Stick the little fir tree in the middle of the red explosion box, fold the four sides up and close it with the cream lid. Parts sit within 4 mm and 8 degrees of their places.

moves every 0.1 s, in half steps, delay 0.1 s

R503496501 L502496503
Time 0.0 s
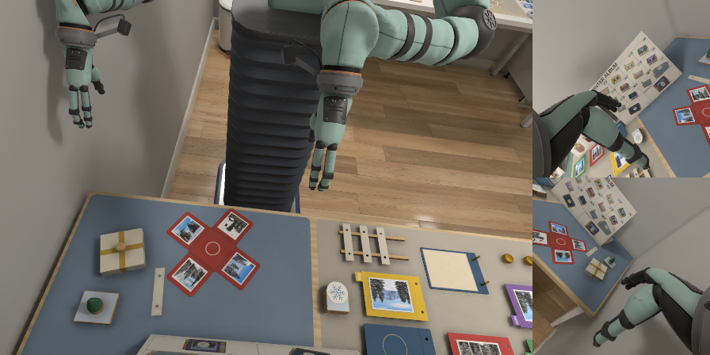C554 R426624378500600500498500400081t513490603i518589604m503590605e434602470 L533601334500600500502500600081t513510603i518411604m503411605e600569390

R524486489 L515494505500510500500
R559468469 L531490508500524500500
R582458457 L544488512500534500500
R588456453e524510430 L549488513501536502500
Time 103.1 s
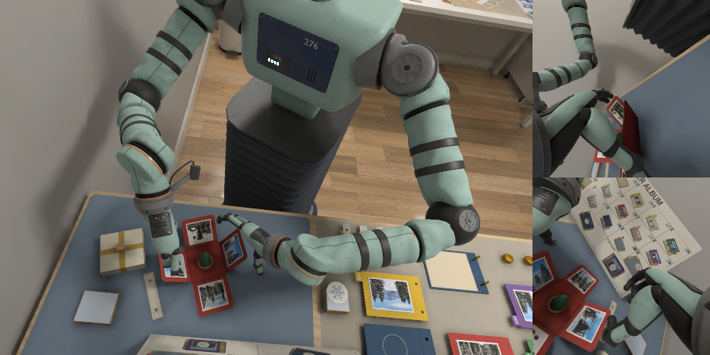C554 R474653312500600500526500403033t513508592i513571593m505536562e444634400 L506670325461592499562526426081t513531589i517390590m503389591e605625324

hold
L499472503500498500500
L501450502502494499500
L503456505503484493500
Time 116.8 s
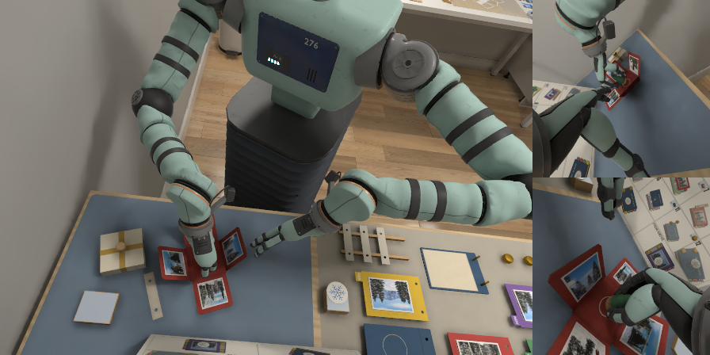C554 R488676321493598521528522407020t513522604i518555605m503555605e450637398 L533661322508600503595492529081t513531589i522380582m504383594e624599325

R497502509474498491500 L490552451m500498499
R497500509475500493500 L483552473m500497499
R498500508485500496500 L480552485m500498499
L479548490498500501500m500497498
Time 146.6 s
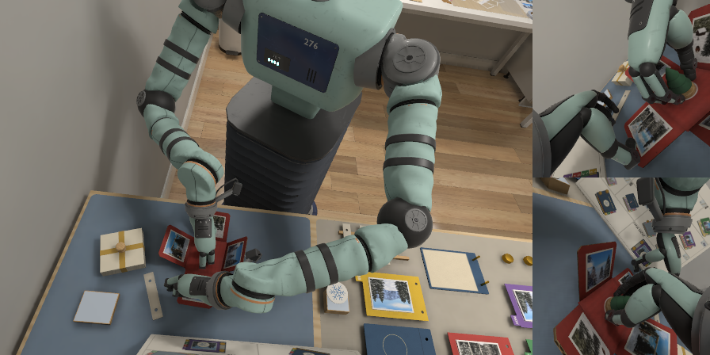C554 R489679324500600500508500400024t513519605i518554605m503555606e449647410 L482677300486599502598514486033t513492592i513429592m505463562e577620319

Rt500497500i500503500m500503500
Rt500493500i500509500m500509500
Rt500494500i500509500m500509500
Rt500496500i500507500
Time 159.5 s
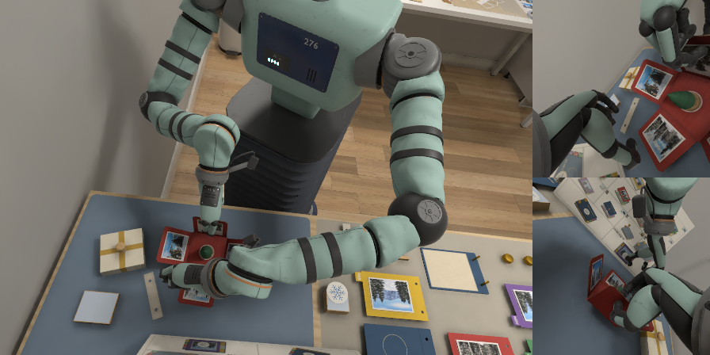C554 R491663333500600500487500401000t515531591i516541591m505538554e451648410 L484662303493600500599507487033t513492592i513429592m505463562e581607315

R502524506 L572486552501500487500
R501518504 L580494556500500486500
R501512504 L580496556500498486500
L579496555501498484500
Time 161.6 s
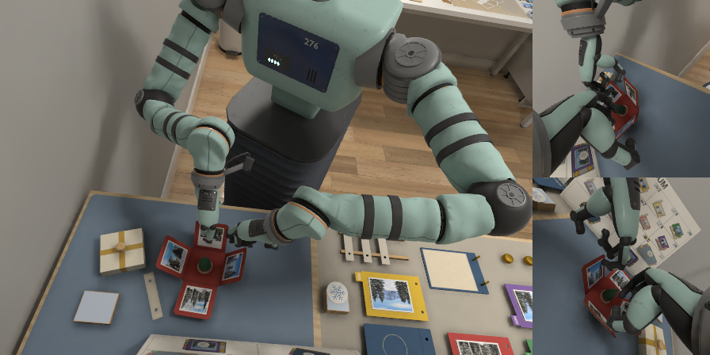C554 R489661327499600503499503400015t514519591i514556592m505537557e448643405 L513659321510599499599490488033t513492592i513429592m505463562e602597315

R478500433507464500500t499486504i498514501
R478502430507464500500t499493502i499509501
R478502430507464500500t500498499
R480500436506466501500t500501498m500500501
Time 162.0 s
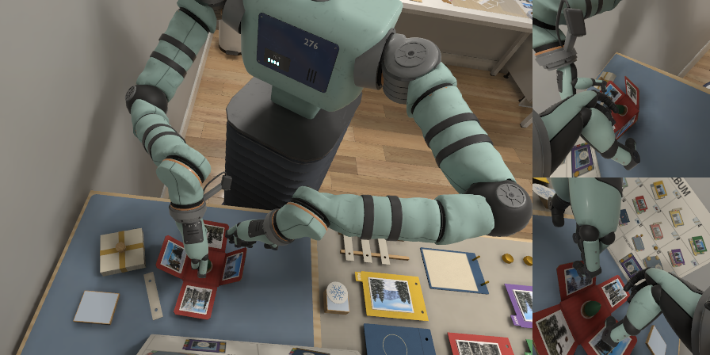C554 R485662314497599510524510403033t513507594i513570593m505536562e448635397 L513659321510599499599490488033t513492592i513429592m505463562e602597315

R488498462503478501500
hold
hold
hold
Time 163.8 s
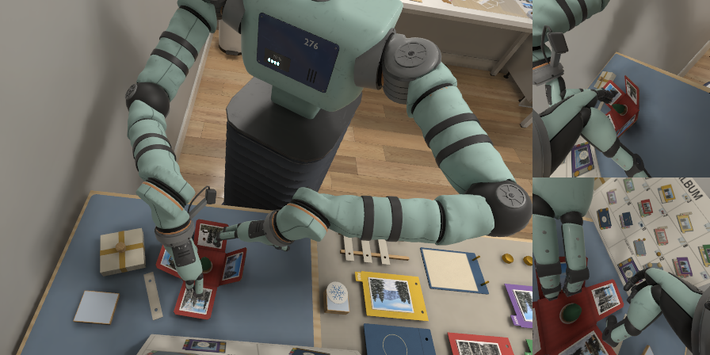C554 R483662307496599511536512407032t513508592i513570593m505536562e451628391 L513661319511599498599489487081t513531589i518390590m503390591e601598315

L500554478500502500500
L503562493
L501564502
L499554503
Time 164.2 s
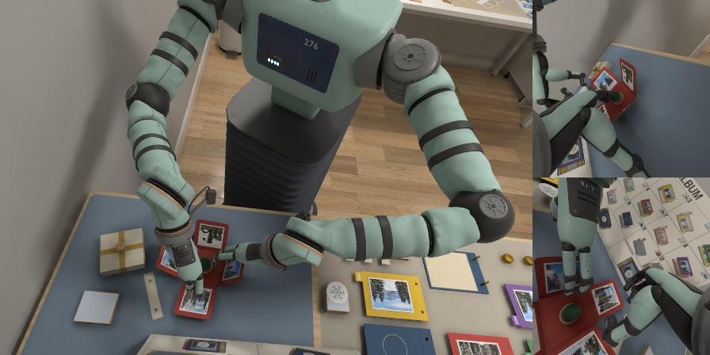C554 R483662306496599511536512407032t513508592i513570593m505536562e451628391 L513672314511599499598489486081t513531589i518390590m503390591e600604316

L499538503
L501520509
L503504518
L503500525m501500501
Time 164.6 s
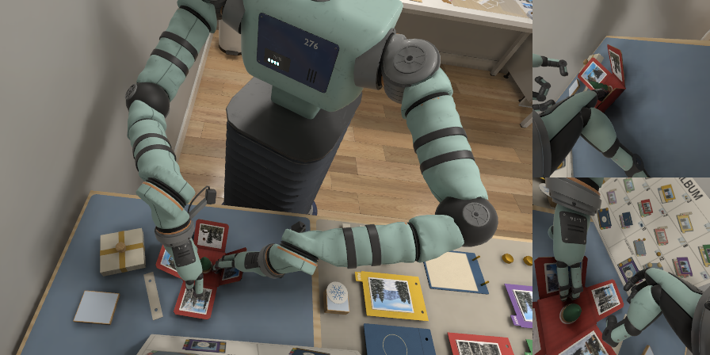C554 R483662307496599511536512407032t513508592i513570593m505536562e451628391 L513681315510599499599489486081t513531589i518390590m502389590e599610317

L504500527
L505500528
L505498528m502503502
L502498523m503503503
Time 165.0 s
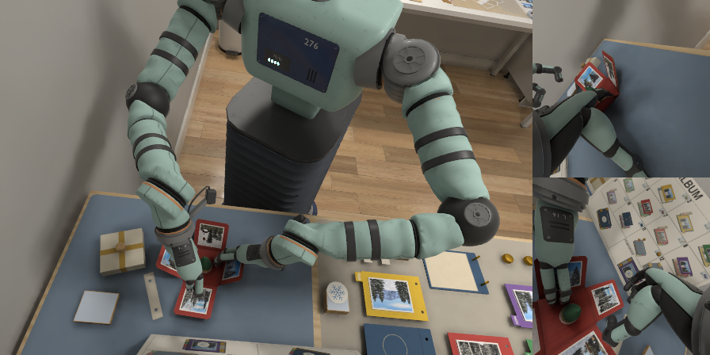C554 R483662307496599511536512407032t513508592i513570593m505536562e451628391 L514682320510600498599490487081t513531589i518390590m502387589e601611318

Lm503504503
hold
hold
R492516478
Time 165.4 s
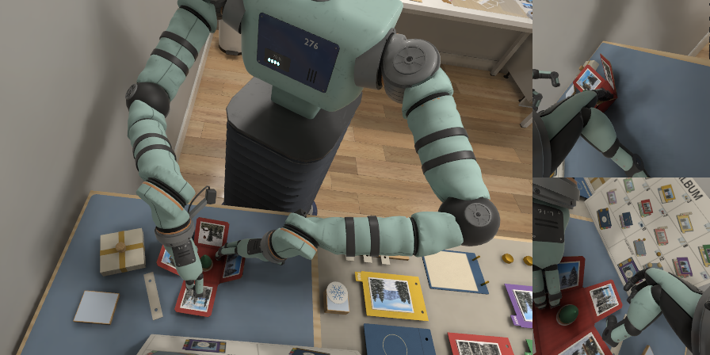C554 R483662307496599511536512407032t513508592i513570593m505536562e451628391 L514682322510600499599490487081t513531589i518390590m503388590e601611318

R486536456 Lm502504503
R487542453500502500500 L502500503
R489544459
R491548477
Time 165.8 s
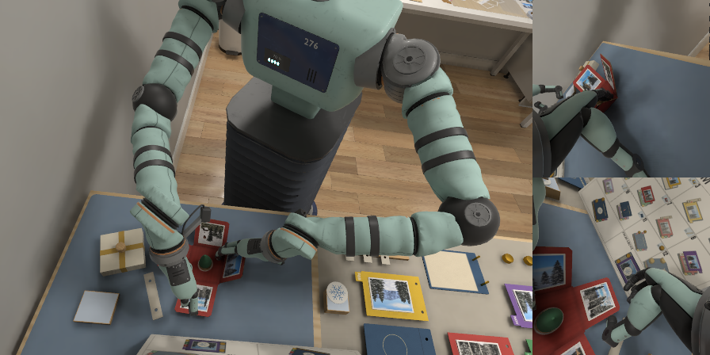C554 R480670298496599512535513407033t513508592i513570593m505536562e459624384 L514682322510600499599490487081t513531589i518390590m504388590e601611318

R497548495 Lm501505503
R498538504
R498528508
R500514514 Lm501506503
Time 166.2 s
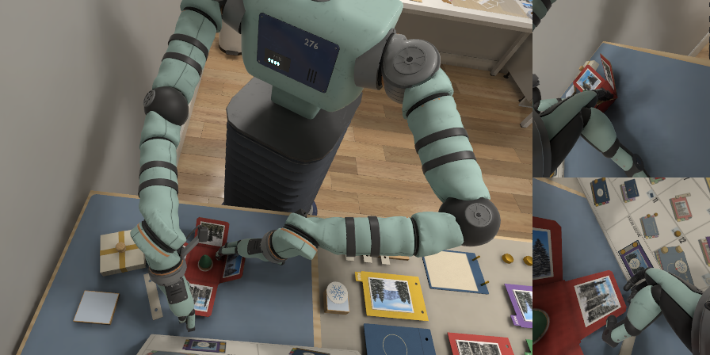C554 R480680296496599512535512407033t513508592i513570593m505536562e463625384 L514682322510600499599490487081t513531589i518390590m504388590e601611318

R502500520
R503486518 Lm500506503
R500476514
R501470512
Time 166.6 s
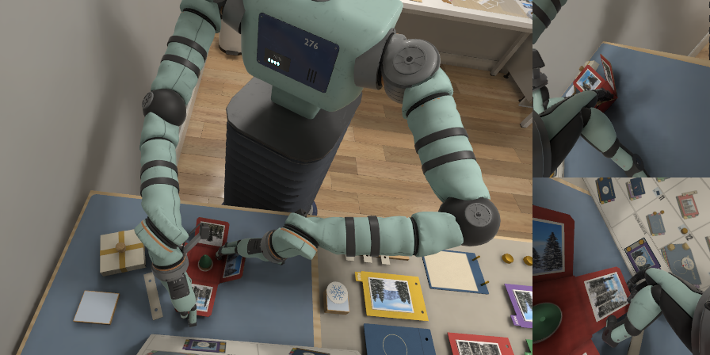C554 R480680299496599511535512407033t513508592i513571593m505536562e459628387 L514682322509600499599490487081t513531589i518390590m504389591e601611318

R502470510500500500500
R502468513
R501468516
R502470520
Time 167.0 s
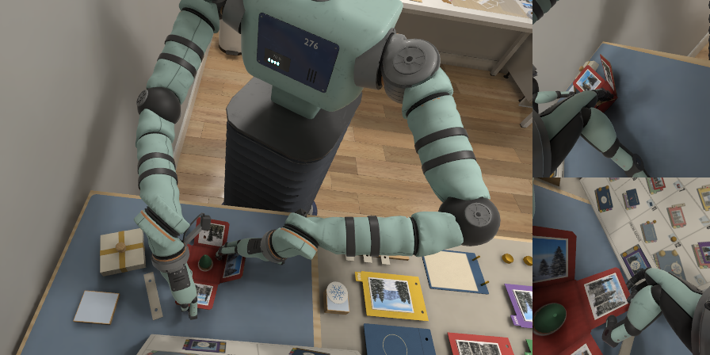C554 R481674301496599511535512407033t513508592i513571593m505536562e456629389 L514682322509600499599490486081t513531589i518390590m504389591e601611318

R502472523
R503470529
R503472532
R502484523
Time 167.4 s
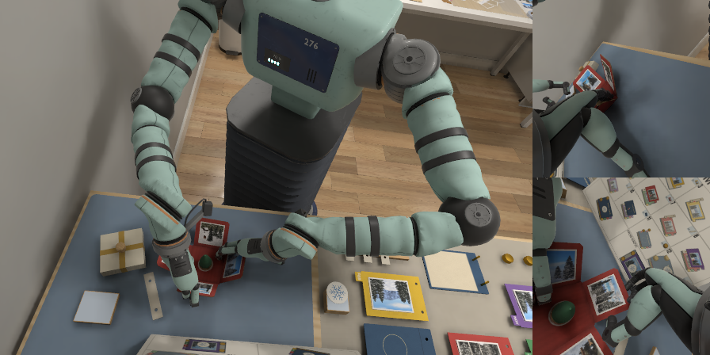C554 R481668305496599511535512407033t513508592i513571593m505536562e453630391 L514682322509600499599490486081t513531589i518390590m504389591e601611318

hold
hold
hold
R505498504497508499500t500503499i500497499
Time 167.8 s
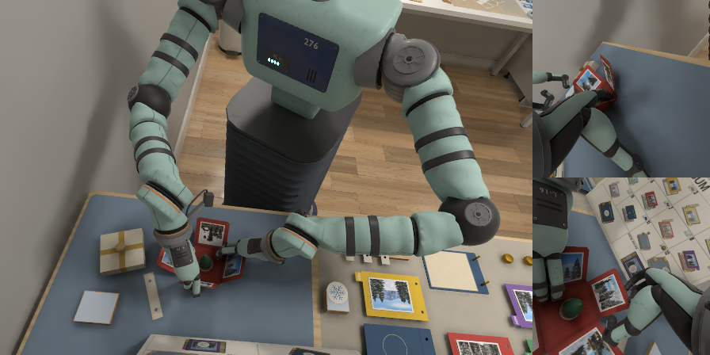C554 R481667308496599511535512407033t513508592i513571593m505536562e451631393 L514682323509600499599490486081t513531589i518390590m504389591e601611318

R508500504497516499500t500505499i500495499
R506500505496518498500t500504499i501500500
R505498507494518499500i500502500 Lm500505503
R503498508494520499500t501505499
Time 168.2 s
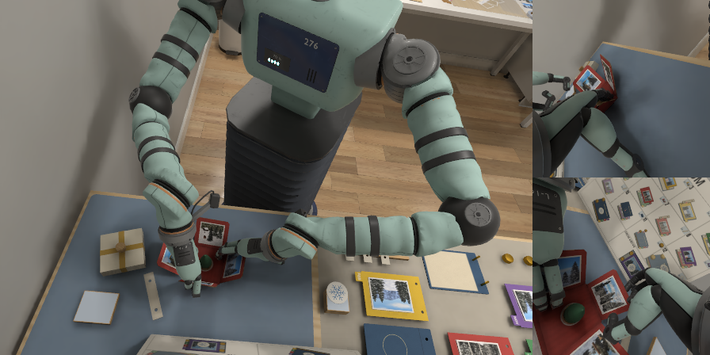C554 R483667308497600510526510404028t513512591i513568592m505536562e451633394 L514682323509600499599490486081t513531589i518390590m504389591e601611318

R503498508494520499500
R505496507496518501500
R502498506496518501500
R502498506494518499500
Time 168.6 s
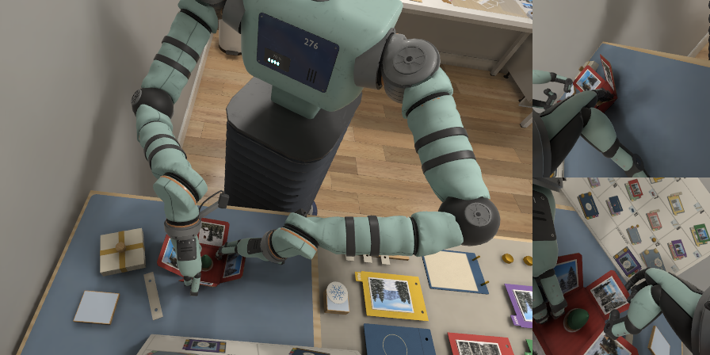C554 R484667309499600506510506401024t514517590i513571592m505536562e452636396 L514682323509600499599490486081t513531589i518390590m503389591e601611318

R502498506494518499500t500498500i500499500
R502498506496518501500t499498500i500496500m500500499
R501498504496518501500t500501500i501493499m500500498e496496501
R501498504496518501500t500505499i501491498m500500497e489490498
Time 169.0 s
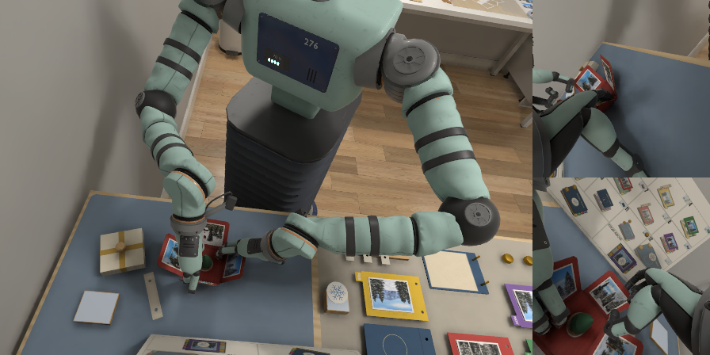C554 R484667310500600502496502400025t514515590i513569592m505536562e452638397 L514682323509600499599490486081t513531589i518390590m503389591e601611318

R499498506497514499500m500500497
R499498506497508499500t501506499i501494499m500500497
Rt500505499m500500497
R501500504t500505499i500496499
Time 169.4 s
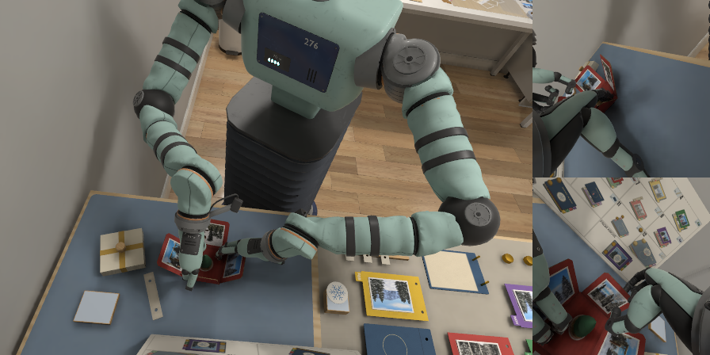C554 R484668310500600499487499401014t514521589i514560590m505536558e452638398 L514682323509600499599490486081t513531589i518390590m503389591e601611318

Rt500505499i500496499m500500497
Rt501504499i501496499
Rt501504500i501496500m500500498
Rt501503500i501496500m500501498
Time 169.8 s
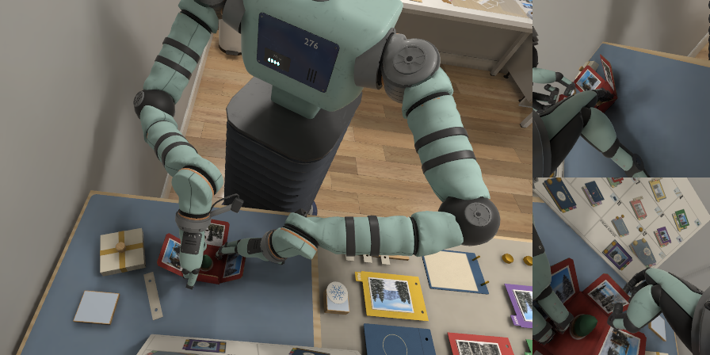C554 R484668310500600500487500401006t514527588i515556589m506536555e452638398 L514682323509600499599490486081t513531589i518390590m503389591e601611318

Rt500503500i500496500
Rt500504499i500496499
Rt500504499i500496499m500501499
hold
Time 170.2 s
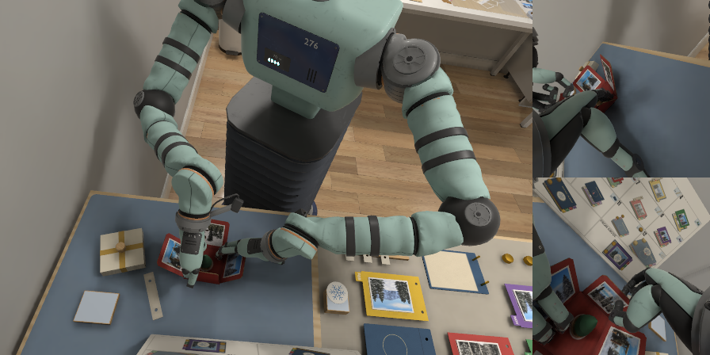C554 R484668310500600500487500401001t515531588i515552589m505537553e452638398 L514682323509600499599490486081t513531589i518390590m503389591e601611318

Rt501503500i501496500
Rt501503500
Rt500504500i500496500
Rt500504499i500496499
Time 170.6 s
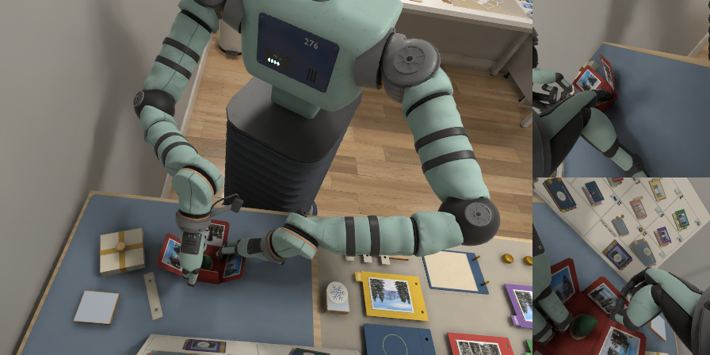C554 R484668310500600500487500401000t516535588i516548589m505538553e452638398 L514682323509600499599490486081t513531589i518390590m503389591e601611318

Rt500504499
Rt501505498i501495498
R500498510
R500498514t501506497i501494497
hold
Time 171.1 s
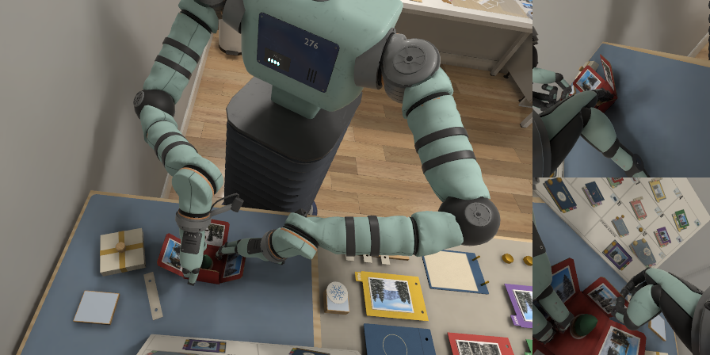C554 R484668311500600500487499401000t515536588i516547590m505538553e451639399 L514682323509600499599490486081t513531589i518390590m503389591e601611318

Ri501493497
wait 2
R499502503 L501496502m500504504
R499506503 L501490502
L502480499m500504503
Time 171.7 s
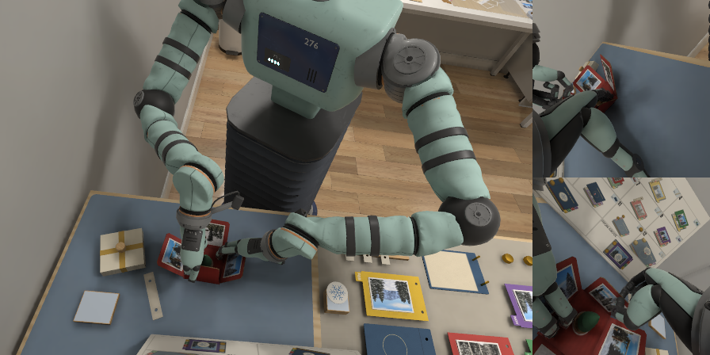C554 R484668312500600499487499401000t515536589i516547590m505538553e451639399 L514681323510600499599490486081t513531589i518390590m503390592e601610318

L498468494m500502500
L500450486m500497497
L502438479
L506430477e507450493
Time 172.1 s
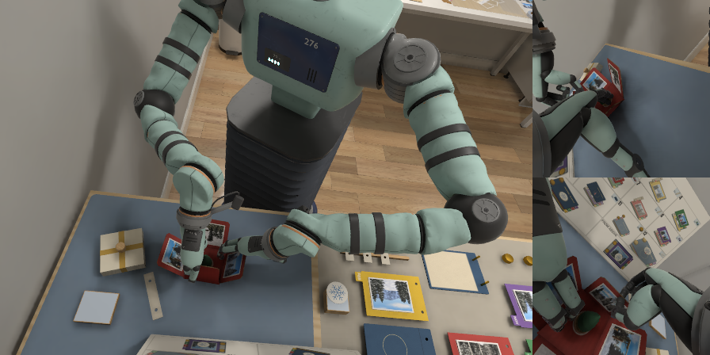C554 R484668312500600499487499401000t515536588i516547590m505538553e451639399 L514673320511599498598489486081t513531589i518390590m503392592e602604316

L506432477m500498499
L503458486
L501484497
hold
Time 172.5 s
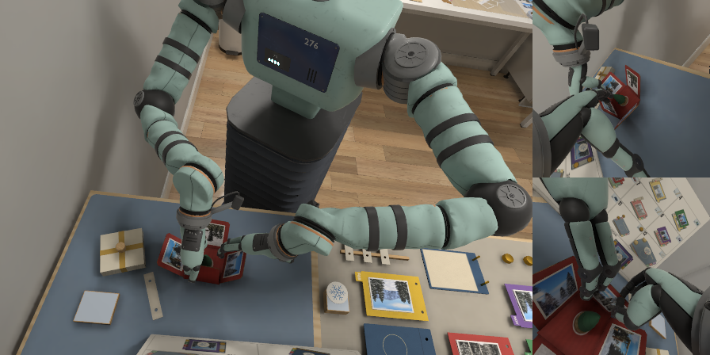C554 R484668312500600499487499401000t515536588i516547590m505538553e451639399 L515662316511599499598489486081t513532589i518390590m503389591e603597316

hold
hold
Lt500498502i499503503m500506503
Lt500493507i497506506m500533506
Lt501486511i496515511m500562492
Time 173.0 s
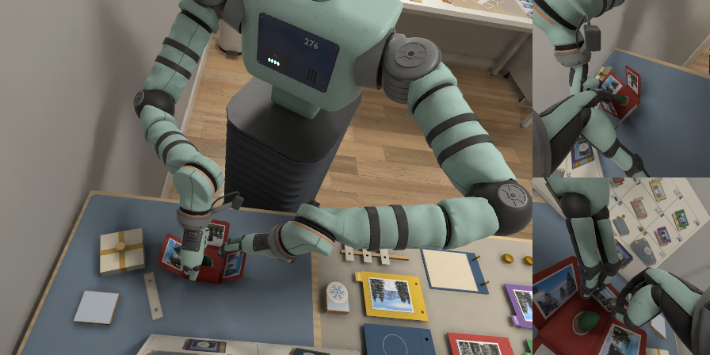C554 R484668312500600499487499401000t515536588i516547590m505538553e451639399 L515662316511599499598489486081t513529591i517392592m503400595e603597316

Lt500483512i496517511m501562472
Lt502486508i498512507m503539466
Li499508504
Lt500496502
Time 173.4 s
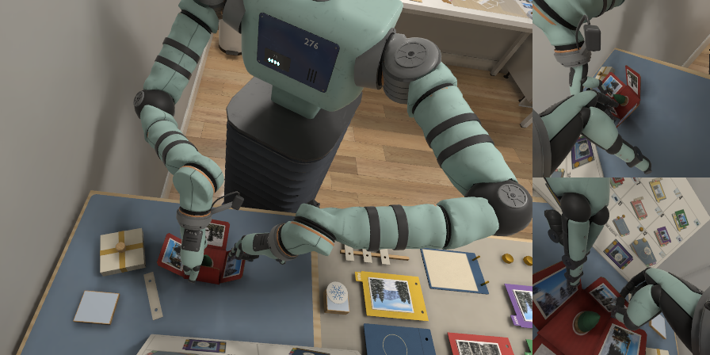C554 R484668312500600499487499401000t515536588i516547590m505538553e451639399 L515662316511599499598489486065t514512603i513408603m505462565e603597316

Lt499498501
Lt498501500i506492497
Lt498510496i506492497
Lt498514493i506493497
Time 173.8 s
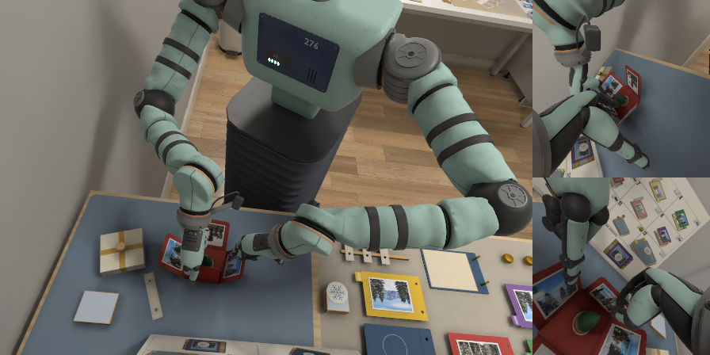C554 R484668312500600499487499401000t515536588i516547590m505538553e451639399 L515662316511599499598489486065t513512603i516406602m506463562e603597316

Li503494496
Li502494496
Li501494496
Li501494496
Li501494496
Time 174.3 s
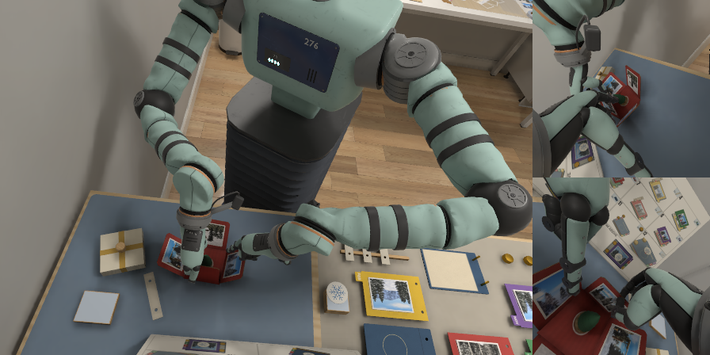C554 R484668312500600499487499401000t515536588i516547590m505538553e451639399 L515662316511599499598489486081t511525596i520399599m506463562e603597316

Li501494496
Li500494496
Li500494496
Li500494495
Li501494495
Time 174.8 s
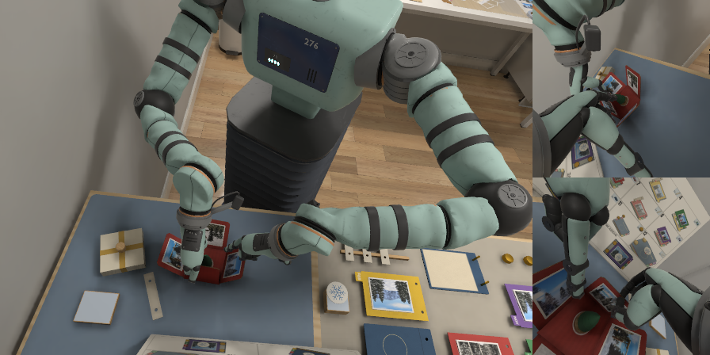C554 R484668312500600499487499401000t515536588i516547590m505538553e451639399 L515662316511599499598489486081t511525596i521394595m506463562e603597316

L499498506498500501500i501494495
L505498525487500506500i501494495
L514496549475502513500i500494495
L513496561470502516500i500495495
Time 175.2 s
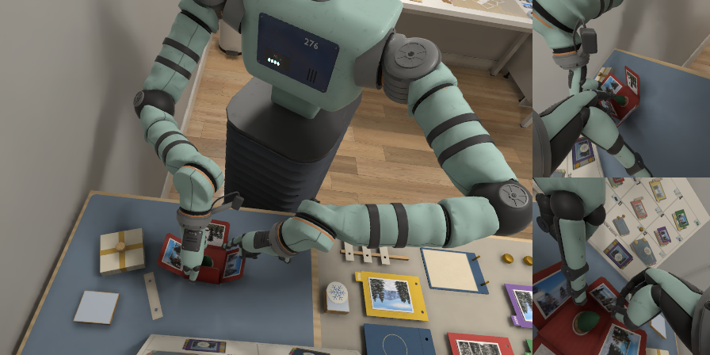C554 R484668312500600499487499401000t515536588i516547590m505538553e451639399 L516662319507599492599492487081t511525596i521389591m506463562e607598317

L503498564470502516500i500495495
L490502563469502512500i501495495
L480506562467502508500i501495494
L473508563466502507500i501495494
